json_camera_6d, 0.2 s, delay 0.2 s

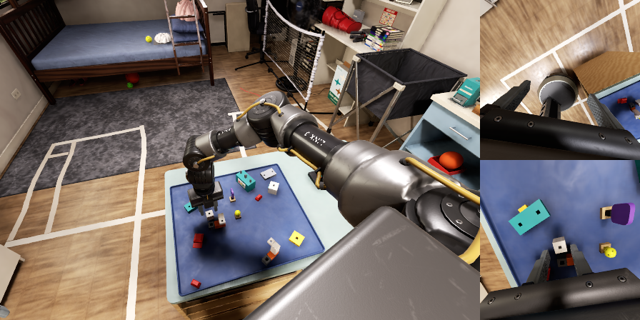R -116 183 823, 0 70 71, 94 -25 24, 40. L -460 311 363, 1 69 72, 47 -64 61, 110. Base. Camera 776, 0 -70 -72
{"right": {"position": [-0.116, 0.183, 0.823], "rotation": [-0.349, -0.667, 0.658, 0.937, -0.251, 0.243], "gripper": 0.040}, "left": {"position": [-0.460, 0.311, 0.363], "rotation": [-0.885, -0.331, 0.326, 0.465, -0.639, 0.612], "gripper": 0.110}, "base": [0.000, 0.000, 0.000]}

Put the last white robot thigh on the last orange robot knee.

{"right": {"position": [-0.115, 0.192, 0.833], "rotation": [-0.356, -0.671, 0.650, 0.934, -0.257, 0.246], "gripper": 0.040}, "left": {"position": [-0.460, 0.311, 0.363], "rotation": [-0.885, -0.331, 0.326, 0.465, -0.639, 0.613], "gripper": 0.110}, "base": [0.000, 0.000, 0.000]}
